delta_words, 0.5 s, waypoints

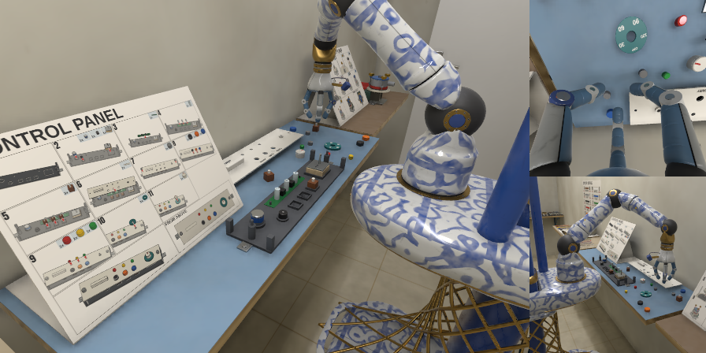R 197 343 1092, 1 100 -1, -91 1 -40, 41, tips 0 -29 147, 25 14 146, -25 15 147. Base. Camera 433, 2 48 88, 100 -3 0

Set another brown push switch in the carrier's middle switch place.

R right 14 down 33 away 91 tipaway 1 ccw 11 tipleft 1 close 1t500500500i500500500m500499500 B500500500
